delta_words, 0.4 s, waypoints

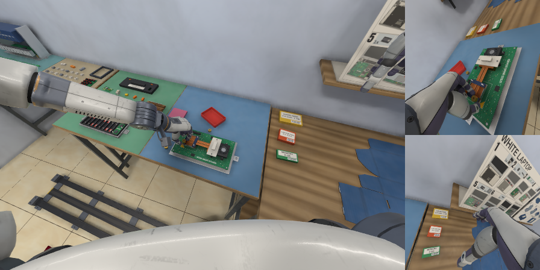R 416 207 325, 0 100 0, 73 0 68, 96, tips 15 -12 123, 21 106 124, 4 106 125, -13 107 122, -28 104 102. L -78 514 346, 0 100 0, -83 0 -56, 11, tips 15 -29 124, 15 -65 126, 7 -44 74, -10 -41 66, -21 -39 60. Base. Head -5 54. Camera 573, 0 81 59, 100 0 0

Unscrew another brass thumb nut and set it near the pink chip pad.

R right 0 L away 1 cw 24t500500500i500500500m500500500r500500500l500500500 B500500500
